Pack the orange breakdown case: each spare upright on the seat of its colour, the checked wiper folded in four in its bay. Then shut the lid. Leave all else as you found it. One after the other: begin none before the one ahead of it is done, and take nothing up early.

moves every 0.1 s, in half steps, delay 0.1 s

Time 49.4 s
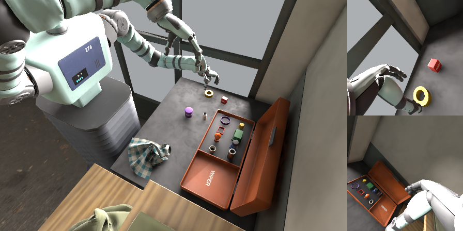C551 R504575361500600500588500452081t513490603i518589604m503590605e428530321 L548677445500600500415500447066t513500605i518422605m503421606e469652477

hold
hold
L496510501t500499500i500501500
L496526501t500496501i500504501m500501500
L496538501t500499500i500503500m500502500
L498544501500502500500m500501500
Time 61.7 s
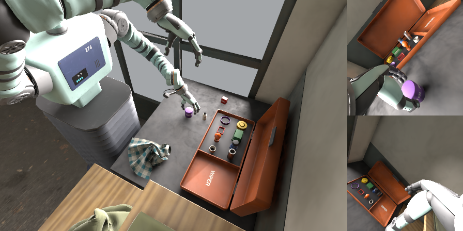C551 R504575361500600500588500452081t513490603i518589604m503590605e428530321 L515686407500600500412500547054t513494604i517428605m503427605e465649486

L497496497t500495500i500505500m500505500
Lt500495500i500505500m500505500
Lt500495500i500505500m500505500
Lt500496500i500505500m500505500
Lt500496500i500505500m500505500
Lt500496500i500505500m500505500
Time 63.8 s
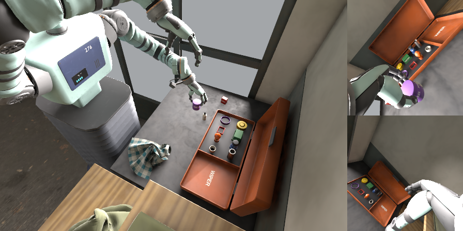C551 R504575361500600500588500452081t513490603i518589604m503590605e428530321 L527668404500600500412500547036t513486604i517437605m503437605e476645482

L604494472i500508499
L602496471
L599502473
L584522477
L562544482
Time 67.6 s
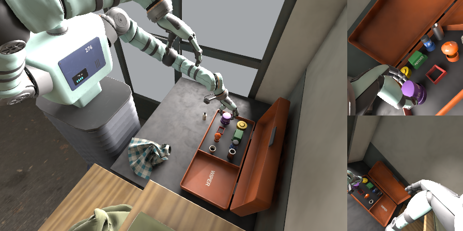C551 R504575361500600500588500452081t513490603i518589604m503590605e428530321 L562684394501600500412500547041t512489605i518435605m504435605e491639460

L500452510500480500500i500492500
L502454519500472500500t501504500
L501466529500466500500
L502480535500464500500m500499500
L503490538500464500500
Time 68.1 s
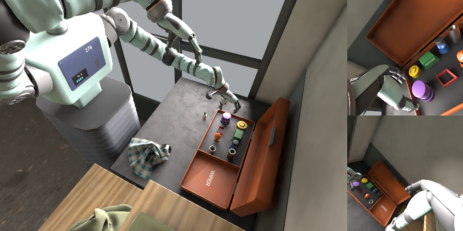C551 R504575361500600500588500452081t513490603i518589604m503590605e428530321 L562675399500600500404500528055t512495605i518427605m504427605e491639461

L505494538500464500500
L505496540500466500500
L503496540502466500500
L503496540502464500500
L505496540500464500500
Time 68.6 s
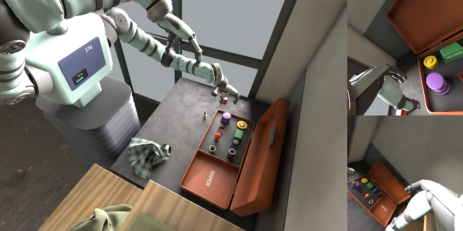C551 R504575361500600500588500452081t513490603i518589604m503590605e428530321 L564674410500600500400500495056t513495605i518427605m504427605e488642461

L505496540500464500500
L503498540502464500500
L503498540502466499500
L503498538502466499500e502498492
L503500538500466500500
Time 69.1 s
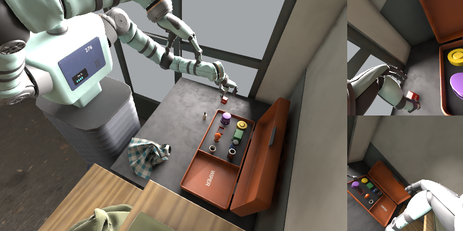C551 R504575361500600500588500452081t513490603i518589604m503590605e428530321 L566674421500600499408500462056t513495605i518427605m504427605e487644459

L503508532500470500500
L503512523500476500500
L501508513502486500500
hold
hold
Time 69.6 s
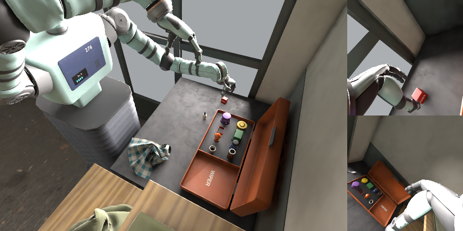C551 R504575361500600500588500452081t513490603i518589604m503590605e428530321 L567677429499600500420499440056t513495605i518427605m504427605e487644457

hold
hold
L495508503t500498500i500503500m500503500
L495520505500498498500t500496500i500505500m500505500
L495528503i500505500m500505500
L496532501t500496500i500505500m500505500
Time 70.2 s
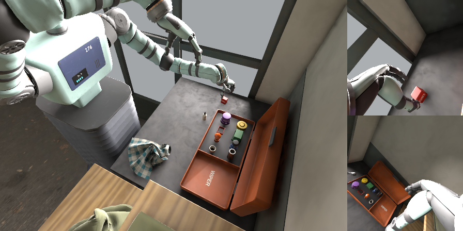C551 R504575361500600500588500452081t513490603i518589604m503590605e428530321 L567680429500600500420500440052t513494605i518430605m504429605e486644457

L496530501t500496500i500505500m500505500
L496526501t500496500i500505500m500505500
L498518500t500496500i500505500m500505500
L498508500t500496500i500505500m500505500
L498502500t500496500i500505500m500505500
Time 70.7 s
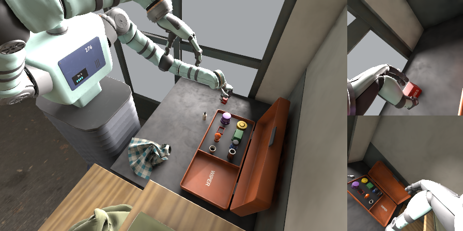C551 R504575361500600500588500452081t513490603i518589604m503590605e428530321 L567688430500600500420500440039t513488605i518437605m504437605e485645458

Lt500495500i500505500m500505500
Lt500495500i500505500m500505500
Lt500495500i500505500m500505500
Lt500495500i500505500m500505500
Lt500494500i500506500m500505500
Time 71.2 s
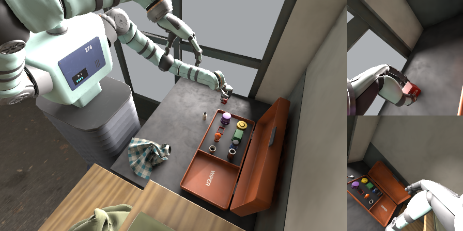C551 R504575361500600500588500452081t513490603i518589604m503590605e428530321 L567689430500600500420500440024t513482605i518445605m504445605e485645458

Lt500499500i500502500m500505500
Li500500499m500505500
Lt500494499i500504499m500501500
Lt500488497i499507498m500500498
Lt501485496i499509498m500502498
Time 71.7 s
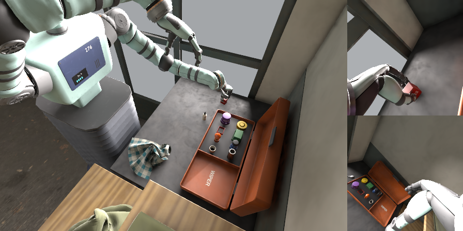C551 R504575361500600500588500452081t513490603i518589604m503590605e428530321 L567689430500600500420500440020t513481605i518447605m504450606e485645458

hold
L496492499m500504498
L496468499498508500500t502488497
L497440497498518500500e506492524
L494422490500528500500
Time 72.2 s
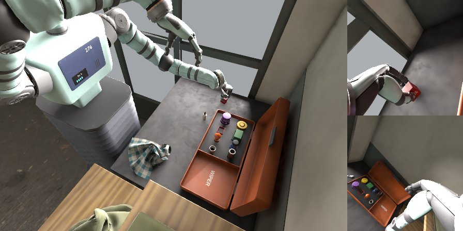C551 R504575361500600500588500452081t513490603i518589604m503590605e428530321 L567687429500600499419500441017t512478604i518448606m504448605e485645458

L492420482502534500500
L488438464502536500500
L484462447500538500500
L481482436500538500500
L480492429500536500500
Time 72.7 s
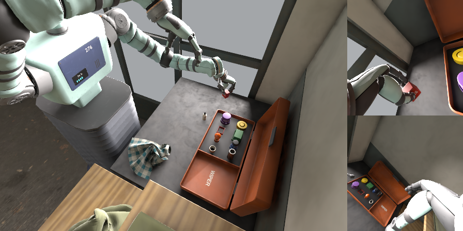C551 R504575361500600500588500452081t513490603i518589604m503590605e428530321 L564670422500600500405500470018t513478604i518448606m504448605e487643463

L480494429500536500500e509492490
L478496429498536500500e511490490
L478496429498536500500
L479496427500538500500
L479496427500538500500
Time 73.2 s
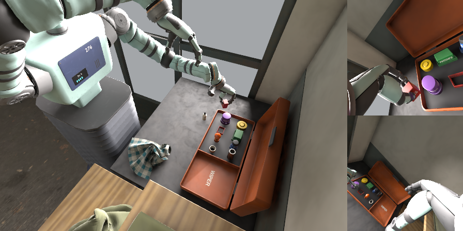C551 R504575361500600500588500452081t513490603i518589604m503590605e428530321 L559670402501600500400501504017t513478604i518448606m504448605e489642459

L480498429498536500500
L481504434498536500500
L482510440500538500500
L485526453500538500500
L490542467500536500500
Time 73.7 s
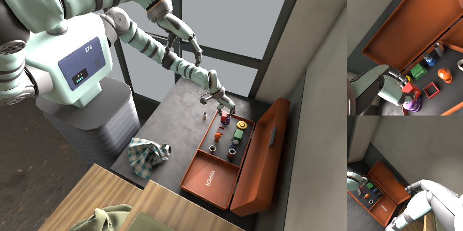C551 R504575361500600500588500452081t513490603i518589604m503590605e428530321 L554671384501600500408500539017t513478604i518448606m504448605e491640453

L494546482498528500500
L495540495498520500500
L496524501500512500500
L498506501
hold
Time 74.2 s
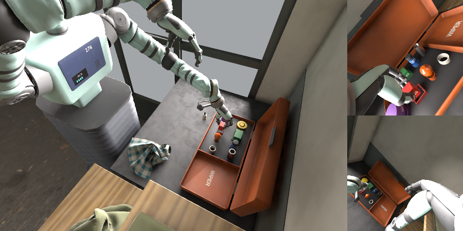C551 R504575361500600500588500452081t513490603i518589604m503590605e428530321 L553682379501600500420500560017t513478604i518448606m504448605e491640453

hold
L498498500495500503500
L498502501488500507500
L497506503488500507500
L497508503
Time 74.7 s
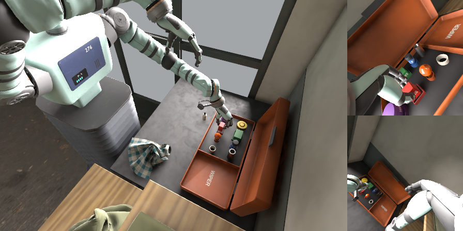C551 R504575361500600500588500452081t513490603i518589604m503590605e428530321 L553683379497600494420501560017t513478604i518448606m504448605e491640454

L498508501
L496508499
L496512499
L496514499t501489497i500510496m500504499
L498492500
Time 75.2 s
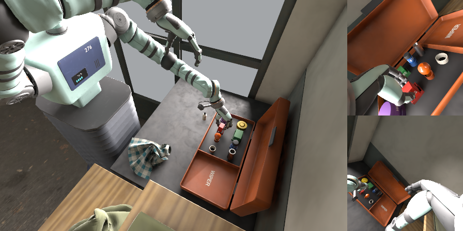C551 R504575361500600500588500452081t513490603i518589604m503590605e428530321 L553686379496600493420501560017t513478604i518447606m504448605e490641454

hold
L498494501
hold
hold
Li499508498
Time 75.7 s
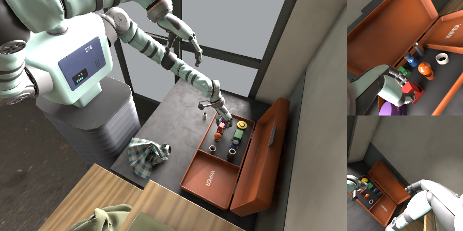C551 R504575361500600500588500452081t513490603i518589604m503590605e428530321 L553685379496600493420501560018t513479604i518449605m503449605e490641454

L496498499
L496504499
L496506499
L496508501
L496510501
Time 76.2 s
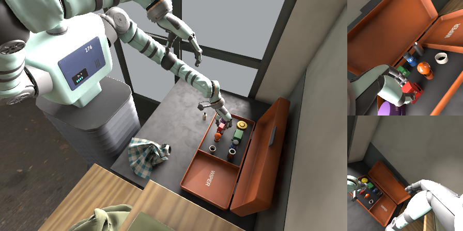C551 R504575361500600500588500452081t513490603i518589604m503590605e428530321 L553686379496600493420501560018t513478604i518448606m503448605e490641454

L498510501
hold
L498502501
hold
hold
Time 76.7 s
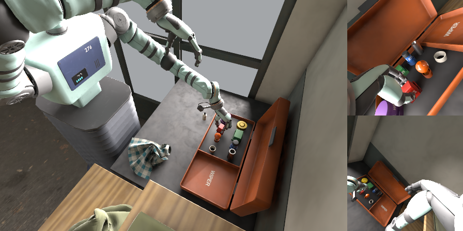C551 R504575361500600500588500452081t513490603i518589604m503590605e428530321 L553688379496600493420501560018t513478604i518448606m503448605e489642454

L500490500500496500500
L500482500500490500500
L502484499500486500500
L503486497500486500500
L500490498500490500500
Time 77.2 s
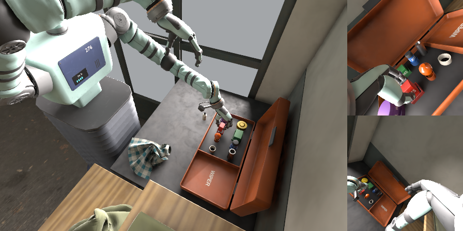C551 R504575361500600500588500452081t513490603i518589604m503590605e428530321 L553686379496600493415501553018t513478604i518448606m503448605e489642453

hold
hold
hold
L499498498498498493500
L500502498494494484500
L499504498494494484500
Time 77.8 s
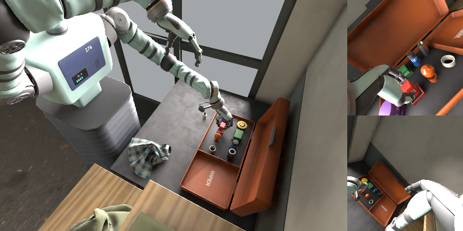C551 R504575361500600500588500452081t513490603i518589604m503590605e428530321 L554685379498600492413503550018t513478604i518448606m503448605e489642453

L496506499496498491500
L498506500497500495500
L498508500
L498510500500500498500
L500510500
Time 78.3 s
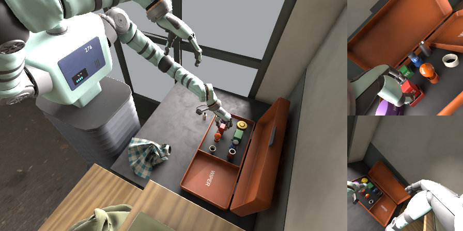C551 R504575361500600500588500452081t513490603i518589604m503590605e428530321 L554687378507599488413512548018t512479604i518449606m503449605e486645454

L500508500
L498496500
hold
hold
hold
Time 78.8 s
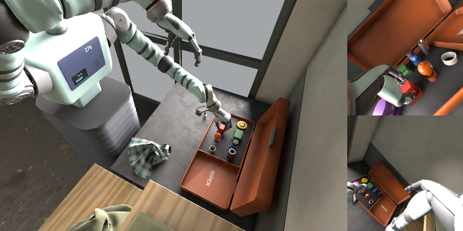C551 R504575361500600500588500452081t513490603i518589604m503590605e428530321 L554689379507599488413512548018t512479604i518449606m503449605e486645454

hold
hold
Lt501488498
R496496499 Lt500494499i500503499m500502499
R496494499 L500494500t500500499i500499500m500499500
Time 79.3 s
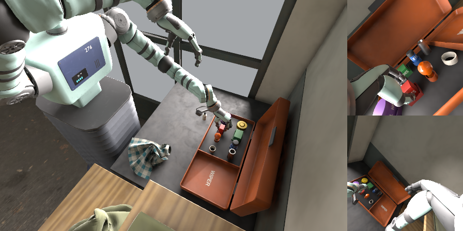C551 R504575361500600500588500452081t513490603i518589604m503590605e428530321 L554689379507599488413512548018t512480605i518449606m503449605e486645454

R498494500 L500492500t500501500
R498494500 L498492500t500501500i500498500m500498500
R496494499 Lt500502500i500498500m500497500
R495496497 L498492500t500503500i500497500m500496500
R488512483500496500500 L498478500t501507500i500489500m500489500
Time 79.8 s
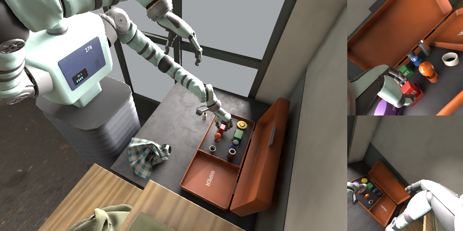C551 R504574361500600500588500452081t513490603i518589604m503590605e428530321 L554688378507599488413512548024t512482604i518447606m503446605e486645454

R482534465500492500500 L496464499502498500500t501512500i500484500m500485500
R476552445500490500500 L494458501i500485500m500486500
R471564433500486500500 L491454504503500503500t500505500
R467568432500486500500 L487450511505500503500t500501500
R467568432500486500500 L482448516505500503500
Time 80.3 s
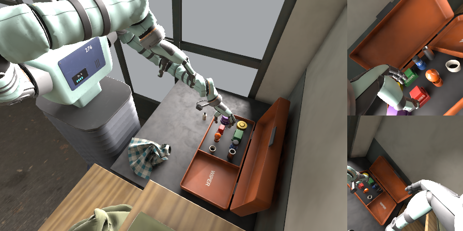C551 R499588349500600500592500461081t513490603i518589604m503590605e424535308 L553678379506599491412510547052t513494604i518429606m503429605e487644455

R467568432500486500500 L473458526505500503500
R467570432500486500500 L464472537505500503500
R469570433500486502500 L461484542505500503500
R469568435500484502500 L459492543505498503500
R469568433500486500500 L459498541505498503500
